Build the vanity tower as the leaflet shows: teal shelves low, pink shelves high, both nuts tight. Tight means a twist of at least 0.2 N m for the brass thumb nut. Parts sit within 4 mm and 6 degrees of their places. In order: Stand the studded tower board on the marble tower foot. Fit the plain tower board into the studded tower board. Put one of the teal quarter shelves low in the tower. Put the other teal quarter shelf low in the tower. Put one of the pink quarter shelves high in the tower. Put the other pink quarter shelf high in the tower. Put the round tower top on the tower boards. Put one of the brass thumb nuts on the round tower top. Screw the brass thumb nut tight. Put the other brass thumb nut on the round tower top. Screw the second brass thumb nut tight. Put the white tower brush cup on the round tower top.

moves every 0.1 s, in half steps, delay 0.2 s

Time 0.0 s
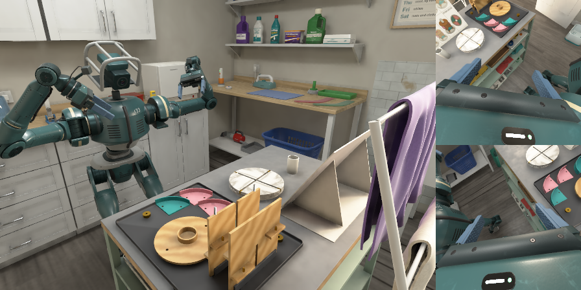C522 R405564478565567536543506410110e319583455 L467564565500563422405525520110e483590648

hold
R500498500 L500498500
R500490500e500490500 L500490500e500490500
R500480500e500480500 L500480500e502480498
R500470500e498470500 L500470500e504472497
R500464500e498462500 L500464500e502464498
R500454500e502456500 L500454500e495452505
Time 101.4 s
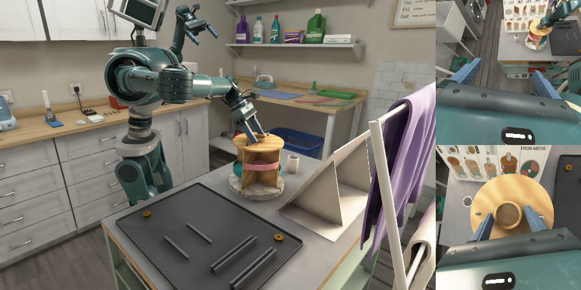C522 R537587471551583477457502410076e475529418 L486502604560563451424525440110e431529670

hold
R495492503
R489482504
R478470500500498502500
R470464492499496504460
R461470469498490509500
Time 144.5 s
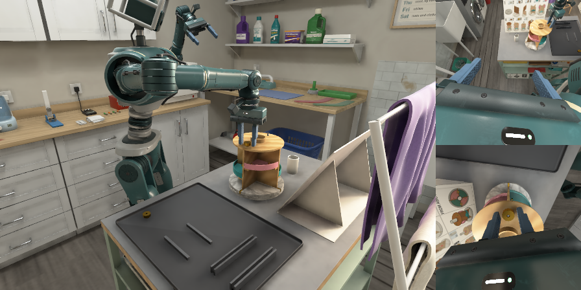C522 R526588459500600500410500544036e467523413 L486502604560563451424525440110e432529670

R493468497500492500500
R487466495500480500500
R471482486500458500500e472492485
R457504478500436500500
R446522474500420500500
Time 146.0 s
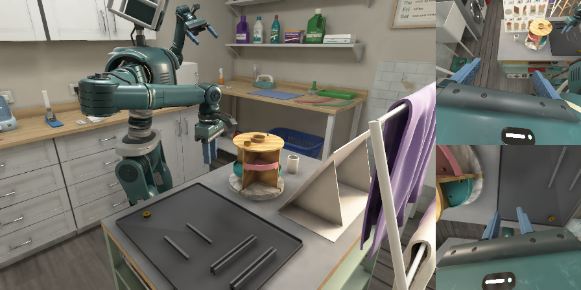C522 R491597443500600501474501403036e430533400 L486502604560563451424525440110e432529670

R439532472498408498500e422520506
R439532474500408500500e420522510
R439534472500410500500
R439532472500408500500
R439532472498408500500
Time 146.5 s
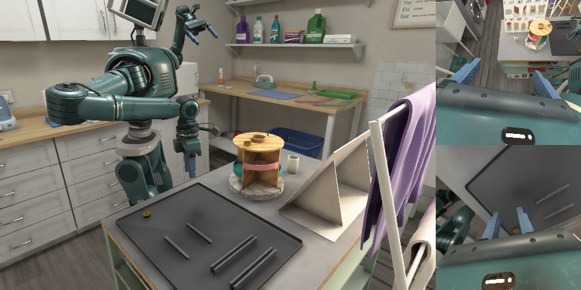C522 R475606436500600501554501416036e409538402 L486502604560563451424525440110e432529670

R439532472500408500500e428496525
R439534472500410500500e432494528
R439534472500408500500e436482527
R439532472498408500500e444476528
R439532472498408500500e451472528
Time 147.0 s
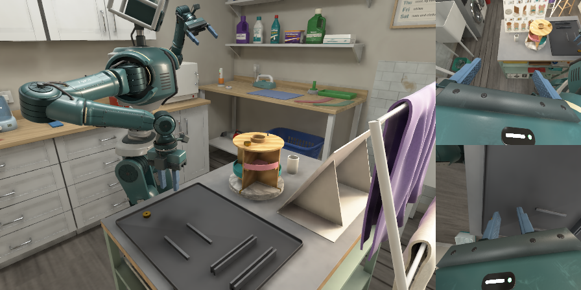C522 R459615429500600501599500483036e390536409 L486502604560563451424525440110e432529670

R441534471500412500500e460468524
R450538475500426500500e475470515
R461540481500442500500e491480506
R477534488500464500500e500494500
R491526496498484500500
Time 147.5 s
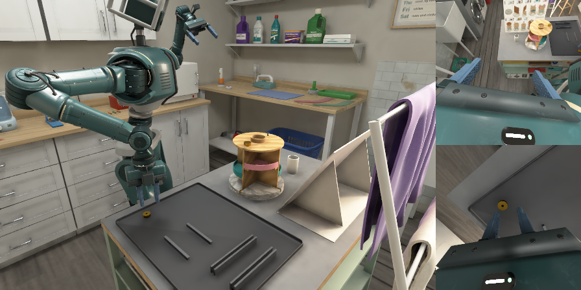C522 R445624422500600501586500552036e382529414 L486502604560563451424525440110e432529670

R498514500
R500504500
hold
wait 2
R500506502
R498512502
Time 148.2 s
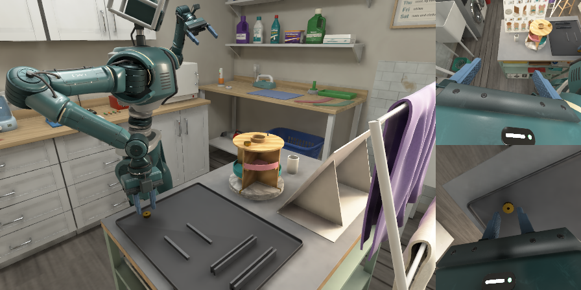C522 R443628422500600500582501558036e383529413 L486502604560563451424525440110e432529670

R498522502
R497528505502500500500
R498526502
R500518500
R500510502
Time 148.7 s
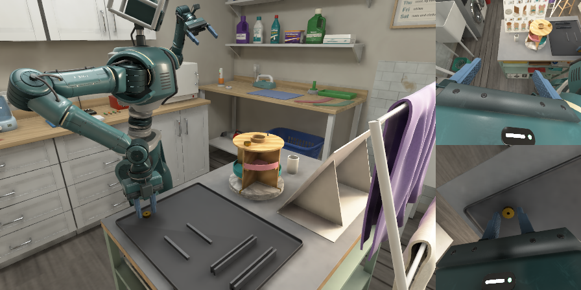C522 R443633422500600500582500558036e386531411 L486502604560563451424525440110e432529670

hold
hold
R500500498500500500464
hold
hold
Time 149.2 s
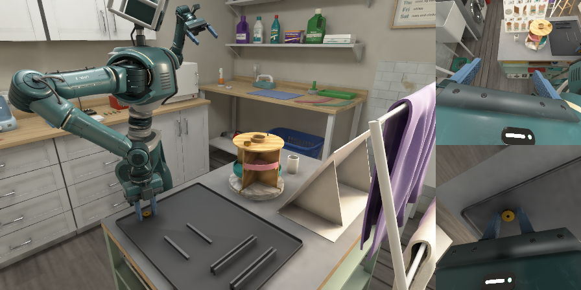C522 R443634423500600501582500558032e387531411 L486502604560563451424525440110e432529670

hold
hold
hold
R500488500e489498506
R500474502e484496511
R512454510500496500500e486490509
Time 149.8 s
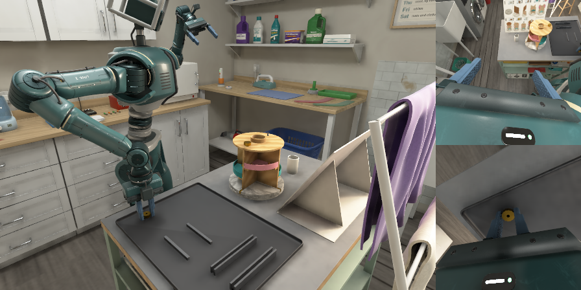C522 R443634422500600501582500558024e386531411 L486502604560563451424525440110e432529670

R528440519500490500500e497494505
R551430530500484500500e514498491
R565428540500480500500e539508480
R577426548500478500500e561514469
R582428551500478500500e577516466
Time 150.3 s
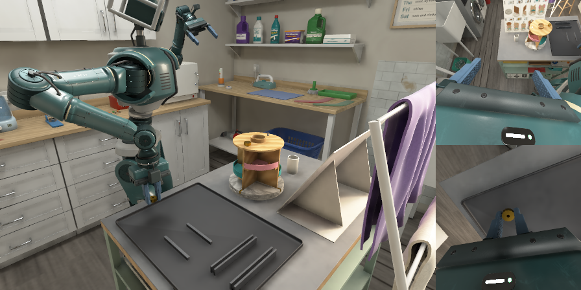C522 R452618428500600500575500566024e387530411 L486502604560563451424525439110e432529670

R582428551500476500500e588518464
R582426551500476500500
R581426549500476500500
R579428549500476500500
R579428549500476500500
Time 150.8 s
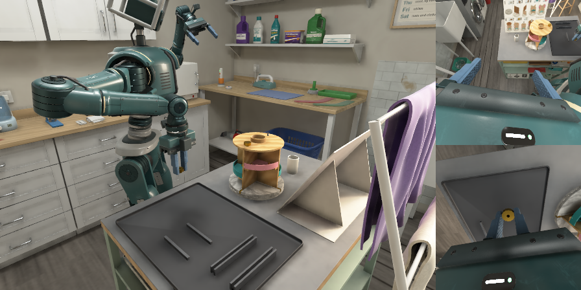C522 R474599441500600500560500580024e411534402 L486502604560563451424525439110e432529670

R582428551502476500500
R584434550502476500500
R586444552500476500500
R591464555500476500500
R598482560500476500500e616482538
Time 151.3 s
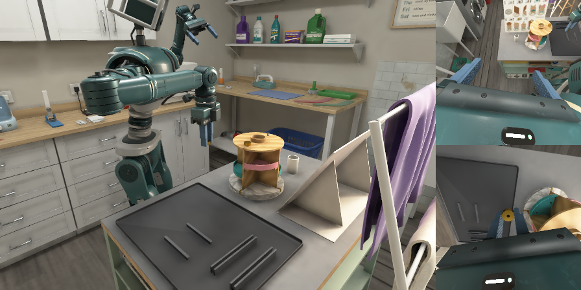C522 R496581454499600500541500591024e442531402 L486502604560563451424525439110e432529670

R600494561500476498500e610482547
R603498563500476498500e603482555
R603500563500476498500
R604500560502476498500
R604500560502476498500
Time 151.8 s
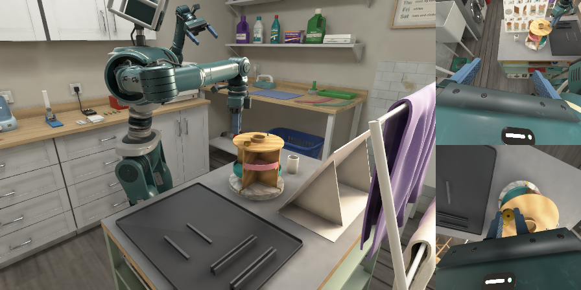C522 R522578470499600500519500598024e471526415 L486502604560563451424525439110e432529670

R602502559500476498500
R588508553500480498500
R572512542500484498500
R546516523500490498500
R524516509500494498500
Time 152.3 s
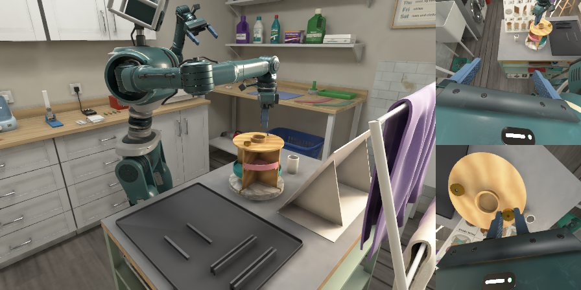C522 R546579485499600500500500600024e490527435 L486502604560563451424525439110e432529670

hold
R502504500
hold
hold
R497504496
R495506495
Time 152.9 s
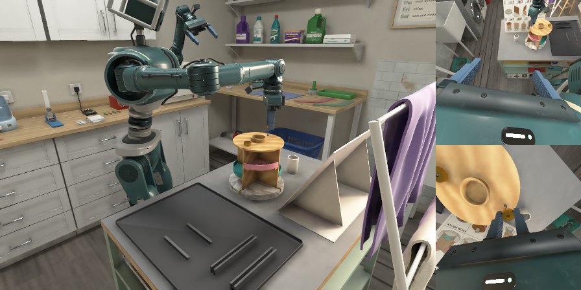C522 R549582487500600500497500600024e492528437 L486502604560563451424525439110e432529670

R495510495502500500500
R493512495
hold
R497504496500498500500
R500504498500486500500
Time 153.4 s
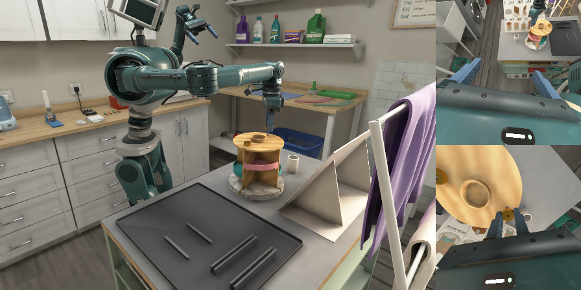C522 R548584486500600501498499600024e491529435 L486502604560563451424525440110e432529670

R500506500500476500500
R500508500500470500500
R500508500500468500500
R500506500500468500500
R500506500500472500500
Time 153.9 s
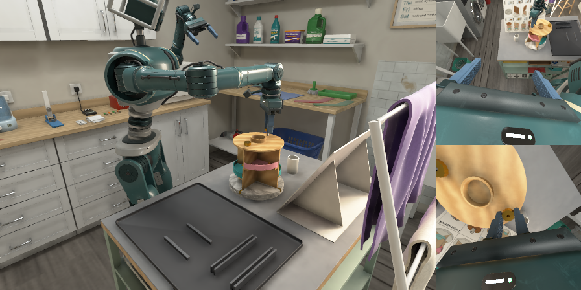C522 R548585485500600501480499598024e491530435 L486502604560563451424525440110e432529670

R500504500500482500500
R500502500
hold
hold
R500504500498516500500
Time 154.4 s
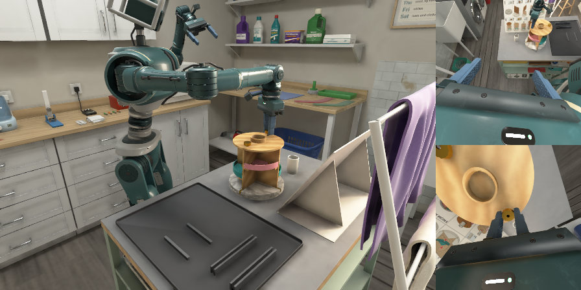C522 R548586485499600501464499593024e491530435 L486502604560563451424525440110e432529670

R500508500498536500500
R500506500500568500500e500498500
R500502500500596500500
R500502500500612500500
R500502500500614502500
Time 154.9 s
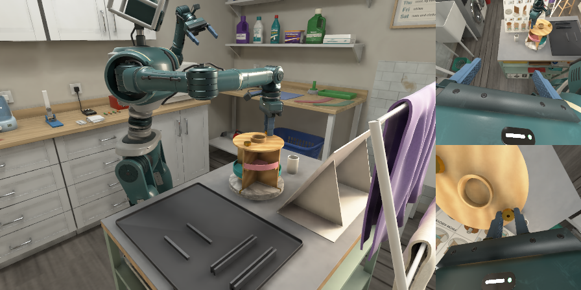C522 R548587485500600500499500600024e491530436 L486502604560563451424525440110e432529670

R500502500502614502500
R500502500502616500500e497494496
R500500500500616500500
R500500500500614500500
R500500500500614502500
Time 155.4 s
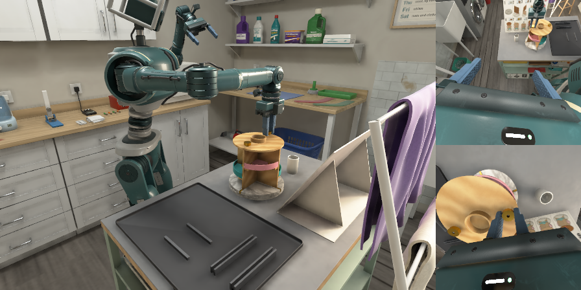C522 R548587485500600501586500551023e491529435 L486502604560563451424525440110e432529670

R500500502500614502500
R500500502500616502500
R500500500500616502500
R500500500500614502500e500490502
R500500500500614500500
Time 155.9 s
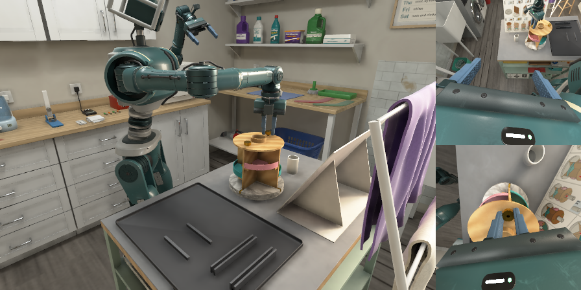C522 R548587485500600500588500452023e491529436 L486502604560563451424525440110e432529670

R502500500502614500500
R502500500502616502500
R502500500502616502500
R502500500500614502500
R502500500500614500500
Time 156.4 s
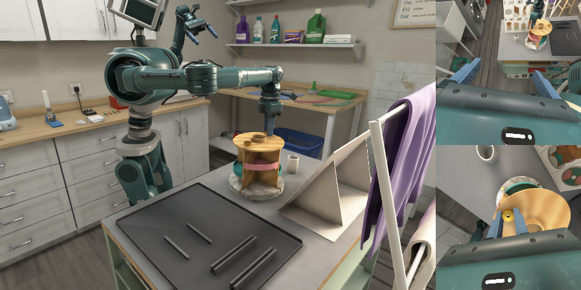C522 R548587485500600500502500400023e491528436 L486502604560563451424525440110e432529670

R502500500500616500500
R502500498500616500500
R502500498502614502500e500492500
R502500498502614502500
R502500498500612502500
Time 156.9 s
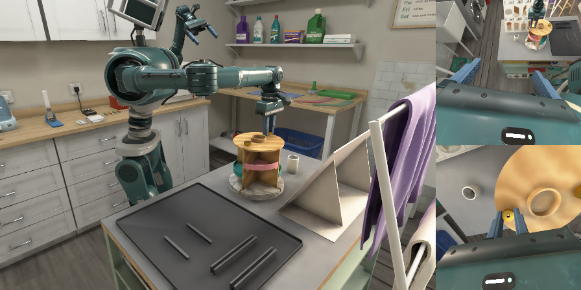C522 R548588486500600500415500447023e491527436 L486502604560563451424525439110e432529670

R500500498500592500500
R500500498500568500515
R500500500500538502512
hold
hold
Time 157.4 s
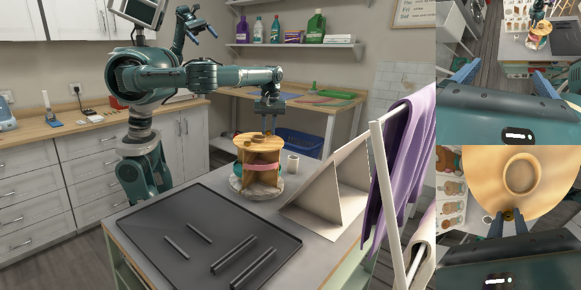C522 R548587485500600500403500525029e491527436 L486502604560563451424525440110e432529670

R500500500500494500500
R500500500500472498500
R500500498500444498500
R500500500500416500500
R500500500500398500500
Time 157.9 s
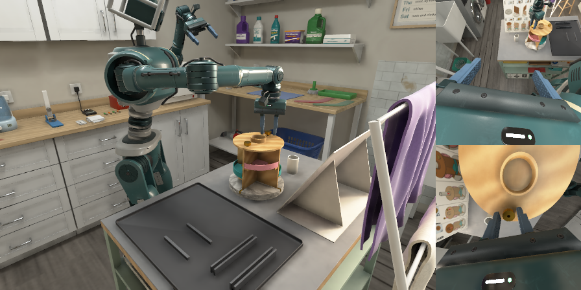C522 R548587485500600500401500514035e491527436 L486502604560563451424525440110e432529670

R500502500500390498500
R500500500500388498500
R500500500500388498500e500498500
R500500500500388500500
R500500500500388498500
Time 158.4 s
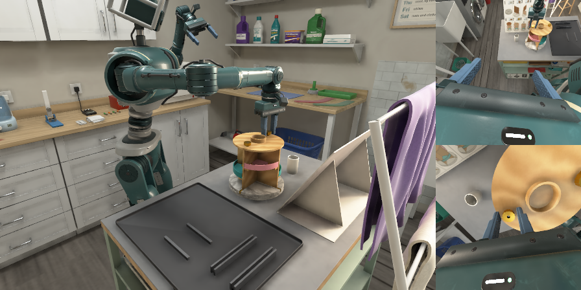C522 R548587485500600501430500428035e491528436 L486502604560563451424525440110e432529670

R500500500500388498500
R500500500500388498500
R500500500500388500500
R500500500500388500500
R500500500500388498500
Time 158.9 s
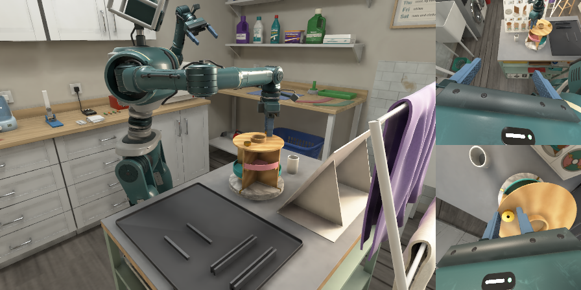C522 R548587485500600501524501403035e491529435 L486502604560563451424525440110e432529670

R500500500500388498500e500496500
R500500500500388498500
R500500500500388498500
R500500500500390500500
R500500500500390500500
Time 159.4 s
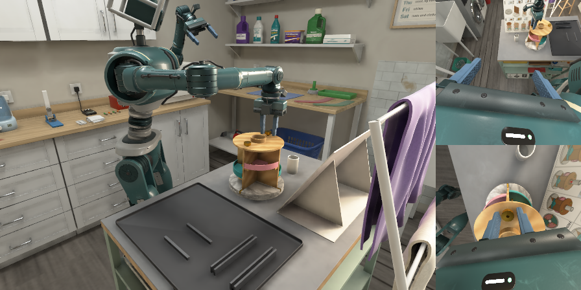C522 R548587485500600501595500470035e491529435 L486502604560563451424525439110e433529670

R500500500500388498500
R500500500500386498500
R500500500500388498500
R500500500500390500500
R500500500500388500500e500494502
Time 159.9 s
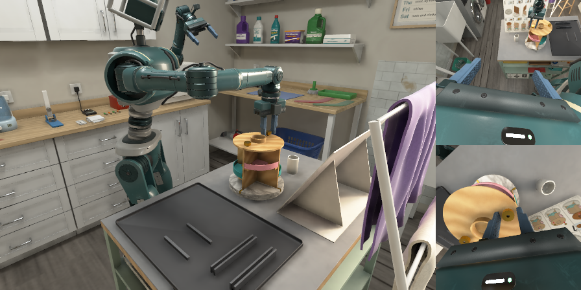C522 R548587485500600501576499565035e491530435 L486502604560563451424525440110e433529670

R500500500500388498500
R500500500500392498500
R500500500498406498500
R500500500498426500500
R500500500500456500500
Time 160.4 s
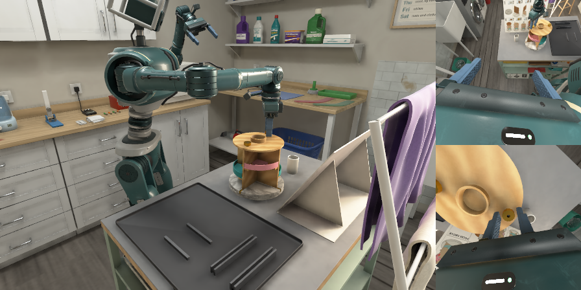C522 R548588485500600501488499599035e491530435 L486502604560563451424525440110e432529670

hold
hold
R500500500500500500465
hold
hold
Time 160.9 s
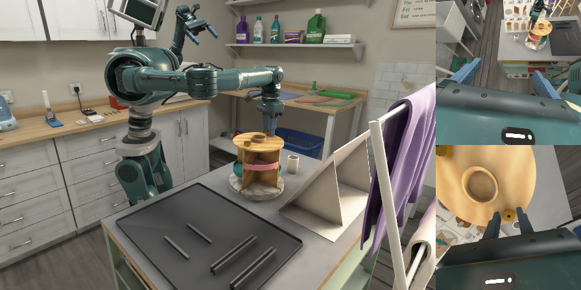C522 R548588485500600501462499592035e491530435 L486502604560563451424525440110e432529670

hold
hold
hold
R500500500500530500500
R500500500500562500500
R500500500500588500500
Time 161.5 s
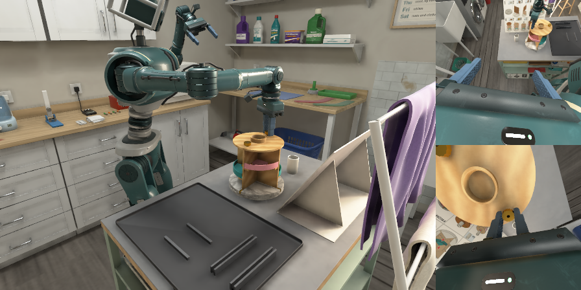C522 R548587485500600501463499593024e491530435 L486502604560563451424525440110e432529670

R500500500500604502500
R500500500500612502500
R500500500500614502500e498492498
R500500500500616500500
R500500500500616500500
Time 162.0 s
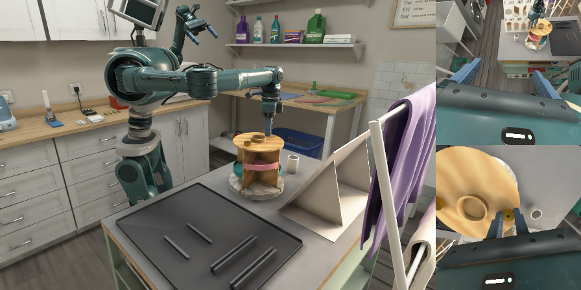C522 R548588485500600501547500588024e491530435 L486502604560563451424525440110e432529670

R500500500500614502500
R500500500500614502500
R502500500500616502500
R502500500500614500500
R500500500500614500500
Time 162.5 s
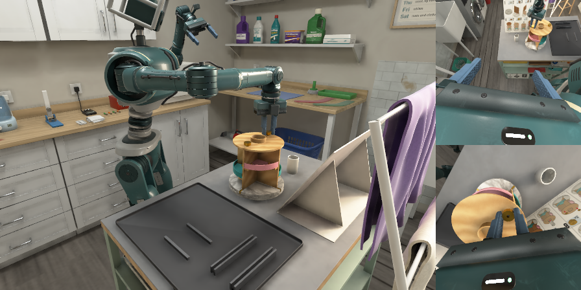C522 R548588485500600500600500503024e491530436 L486502604560563451424525440110e432529670

R500500500500614500500e498492498
R500500500500616502500
R502498500502616502500
R502498500502614500500
R502500500500614500500
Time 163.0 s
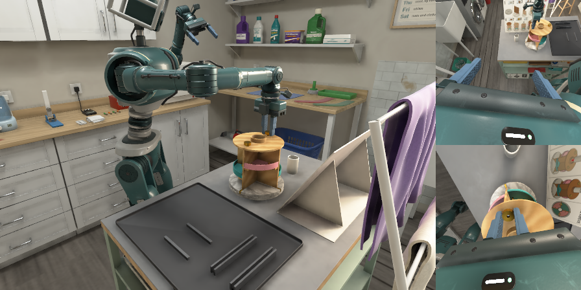C522 R548588485499600500553500415024e491529436 L486502604560563451424525440110e432529670

R500500500500616502500
R500500500500616502500e498492498
R502500500500616500500
R502500500500614500500
R502500500500614502500
